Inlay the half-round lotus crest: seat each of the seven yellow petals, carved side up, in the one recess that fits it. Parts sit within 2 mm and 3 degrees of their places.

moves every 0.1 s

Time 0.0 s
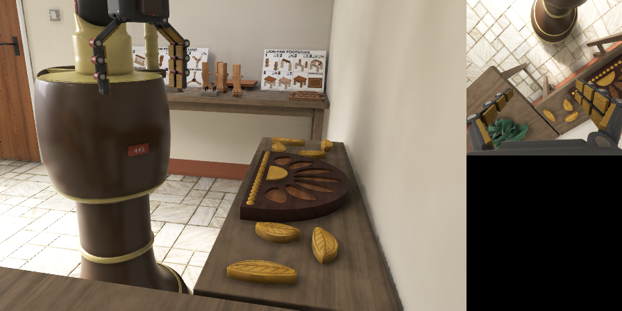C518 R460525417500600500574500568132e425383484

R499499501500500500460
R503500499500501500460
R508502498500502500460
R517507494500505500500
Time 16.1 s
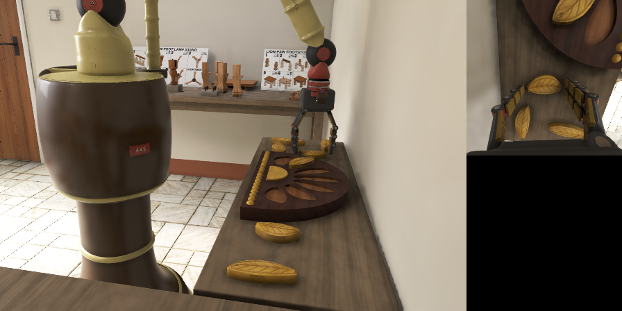C518 R561581515500600500400500504092e497427517

hold
R499498500500500500460
R499498500500500500460
R499498500500500500490
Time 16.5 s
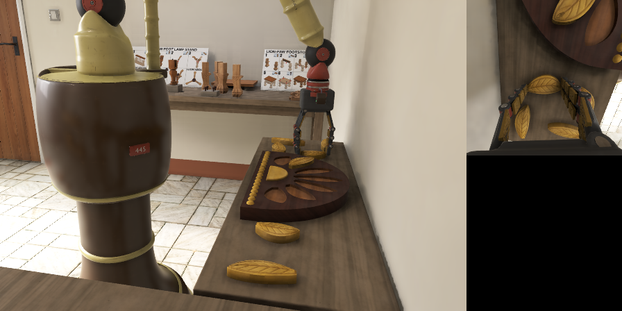C518 R561581515501600500400501504077e497427517

R499498500500500500490
R499498500500500500490
hold
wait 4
R498492500
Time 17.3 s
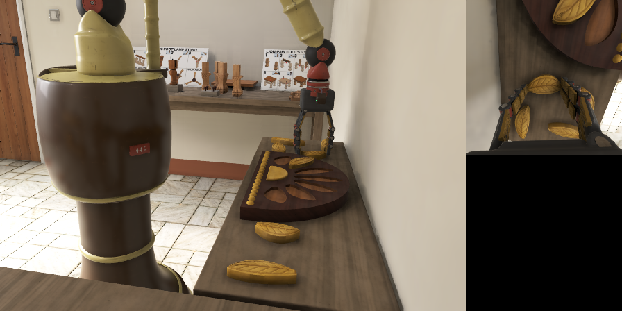C518 R561581515500600500400500504076e497427517

R498485500
R497474498500502500500
R493468495500507500500
R491469490501518500500
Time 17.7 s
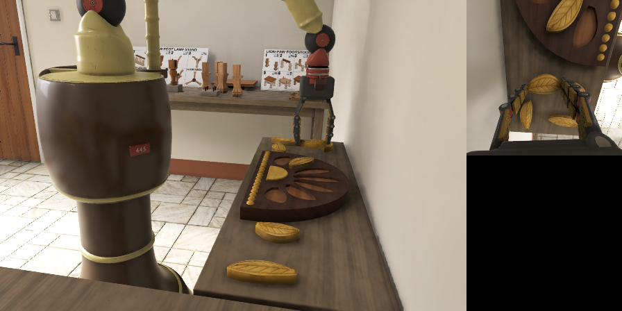C518 R559570513501600500401501512076e492420517

R488476487501528501500
R486483485500533501500
R485487483500535501500
R483491482500535501500
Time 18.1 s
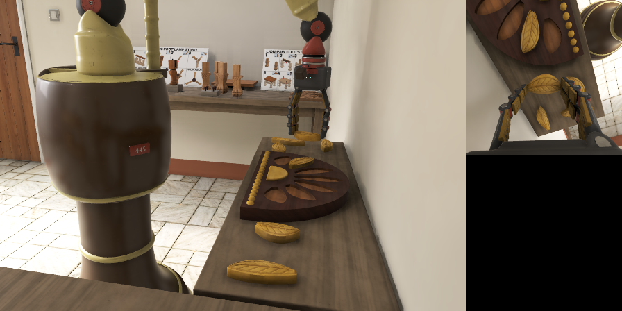C518 R554564506500600500419500558076e487414513

R482494480500534500500
R481496480500534500500
R481497480500534501500
R482498481499534501500
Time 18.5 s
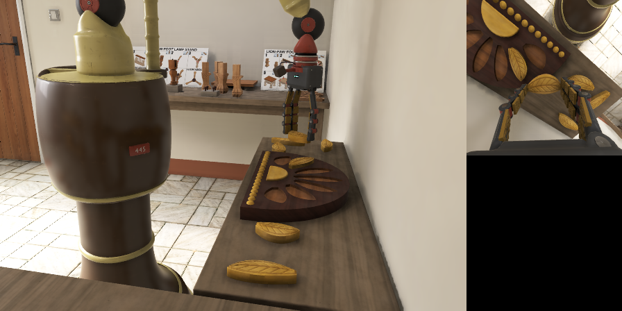C518 R546563498500600501457499590076e483410508

R482500481499534501500
R481501481500534500500
R481503481500534500500
R483505483499531500500
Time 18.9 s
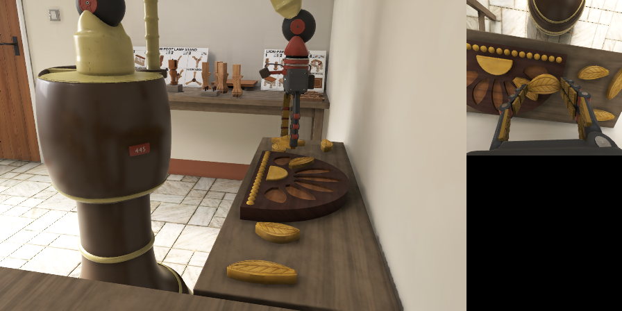C518 R539565489500600500507500600076e480409504

R487506485499528500500
R490508490500523500500
R492508493500518500500
R495507497500511500500
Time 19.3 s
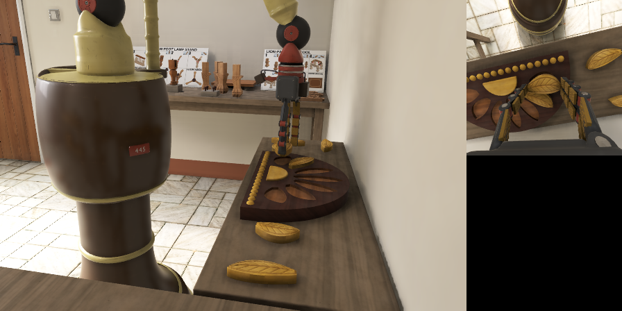C518 R536569485500600500538500593076e480411501

R497505499500506500500
R498503500
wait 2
R499498500
hold
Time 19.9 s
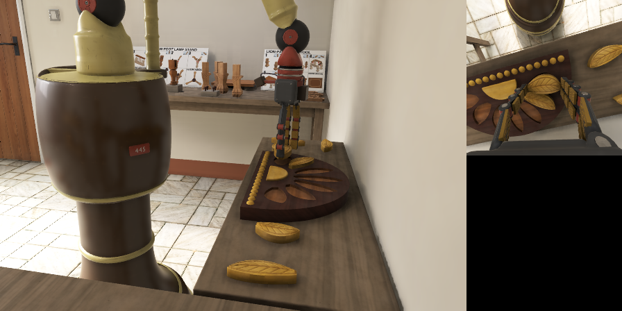C518 R535571485499600500540500591076e481412500

hold
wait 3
R499501499500501500500
R499504499500502500500
R499506500500502500500
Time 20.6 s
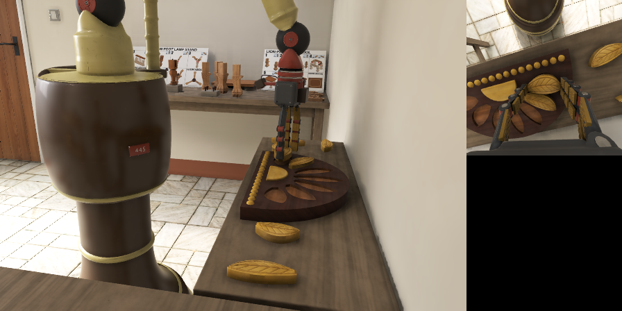C518 R535572485499600500542500591076e482413500

R500505500
R499505500
R498504500
R498504500
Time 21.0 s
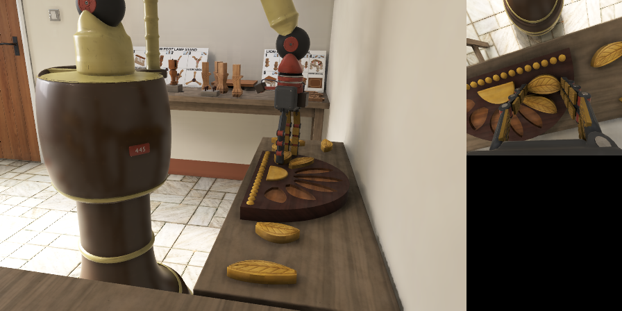C518 R535575485499600500543500590076e483415499

R499504500
hold
hold
R499500500500500499510
R499500500500500499509
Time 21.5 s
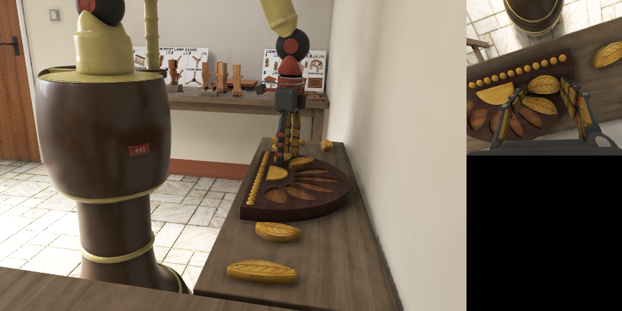C518 R535576485499600500543501590076e484416499

hold
hold
R499499500500500500500
hold
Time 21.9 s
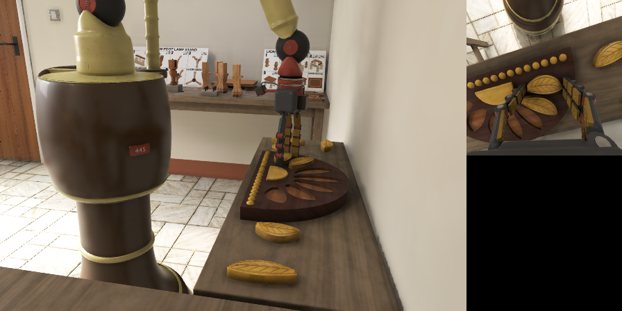C518 R536576485499600500543500590086e484416499

hold
hold
R498491500
R500484502500500500532
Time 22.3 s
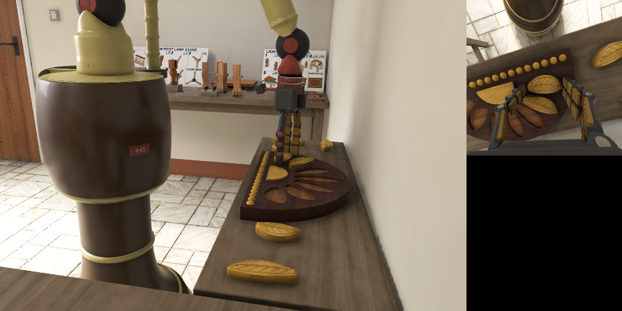C518 R536574485500600500543500590086e483415499

R507477511500499500500
R514476522500497500500
R525481533500496500500
R530490540500496500500
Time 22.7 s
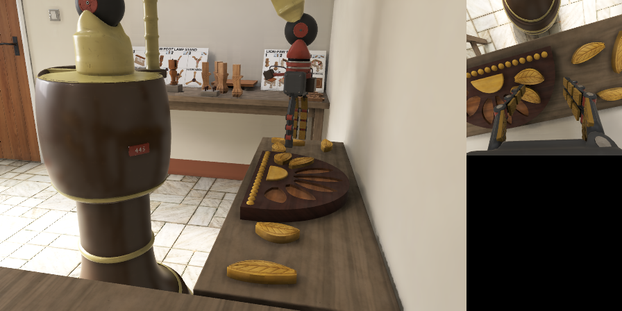C518 R543566496499600499539501592091e482411506

R532497544501496500500
R532497544501495499500
R531498543501495499500
R531498543501496499500
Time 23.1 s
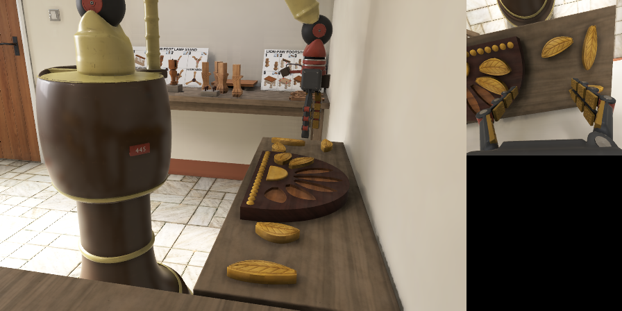C518 R558566514500600500533501595117e488415516

R533498544501496499500
R532499543501496499500
R530503540501496499500
R525508536500496499500
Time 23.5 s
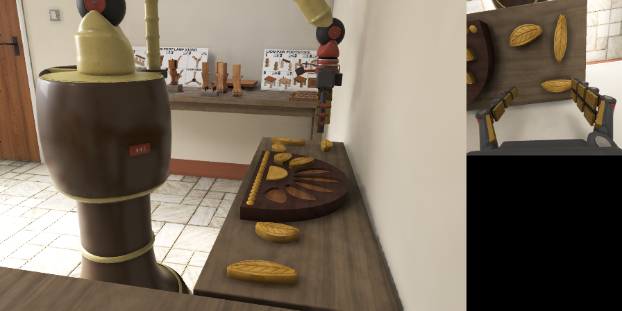C518 R571568532500600500527500596118e495422526

R519514527500497499500
R512517517501498499500
R505515508501498499500
R501509503
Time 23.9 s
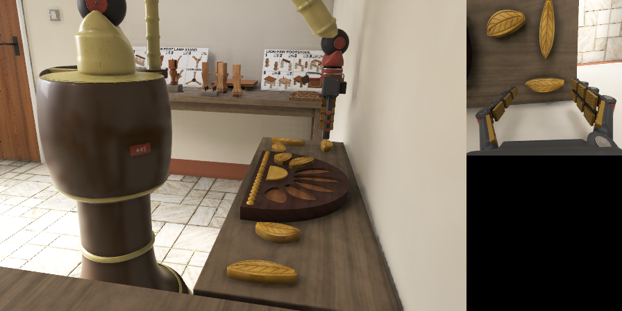C518 R576575539500600500523500597118e500431531

R499504500
R498501500
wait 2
R499498500
hold
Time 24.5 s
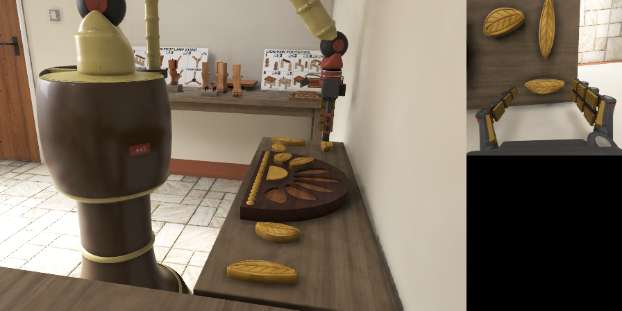C518 R576576539500600500523500597118e501432531

hold
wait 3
R499504500
R500509499
R500513499
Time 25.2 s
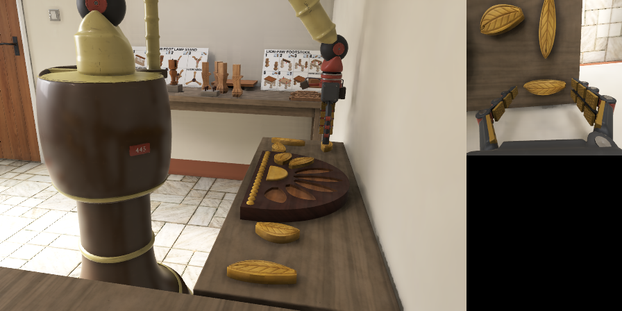C518 R576579539500600500523500597118e502433531

R500512500500501500460
R499508500500501500460
R499503500500500500460
hold
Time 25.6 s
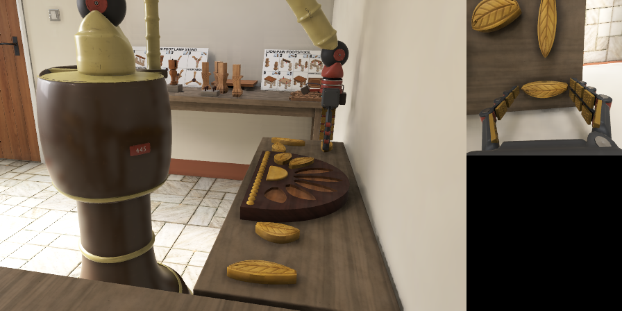C518 R577583539499600500524500597109e503437531

R498499500500500499460
R499498500500500499460
R498499500500500500490
R498499500500500500490
R498499500500500500490
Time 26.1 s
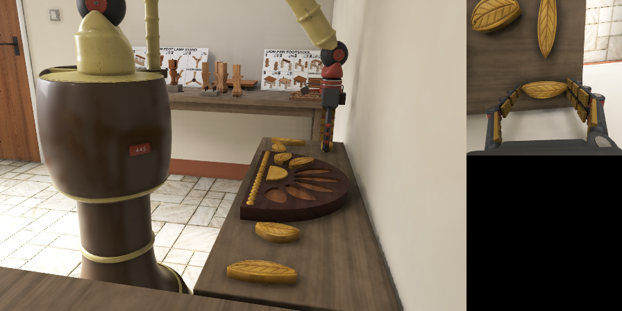C518 R577583539500600500524500597102e503437531

hold
hold
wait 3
R498492500
R498484499500499500500
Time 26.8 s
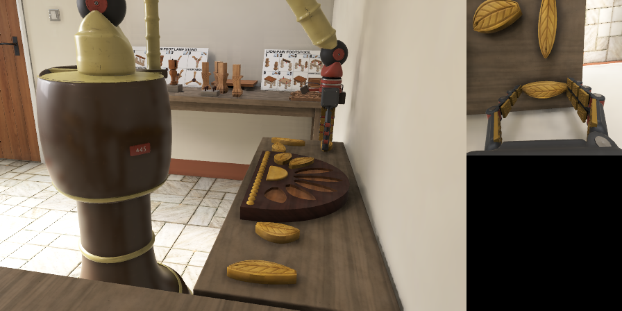C518 R576581539500600500524500597102e503436531

R498471495500496500500
R495462489500492500500
R490463477500481500500
R485471466500470500500
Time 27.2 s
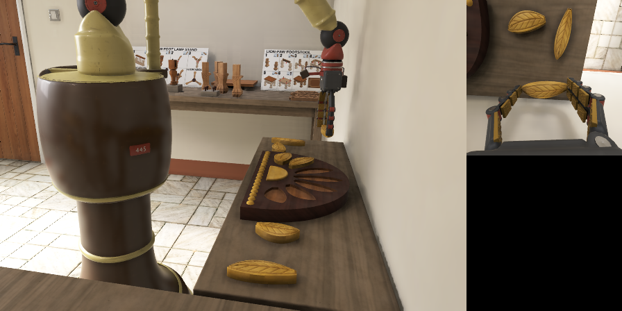C518 R574568532500600500503500600102e498426528

R482483458500465501500
R482492455500465501500
R482498454499465500500
R482498454499464499500
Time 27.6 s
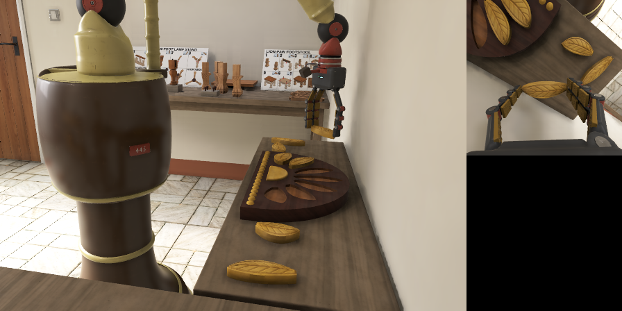C518 R567565513500600501452499588102e493420517

R481498453499464500500
R482498453499464500500
R483498453499464500500
R484498453499465500500
